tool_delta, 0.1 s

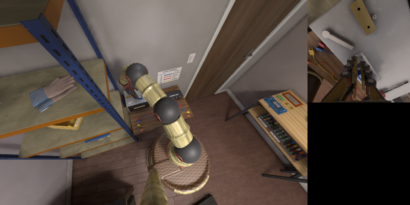R -183 952 591, 25 97 1, 21 -6 98, 6. Base. Camera 1002, 0 88 48, 100 0 0

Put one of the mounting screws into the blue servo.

R500500501500500500515 B500500500
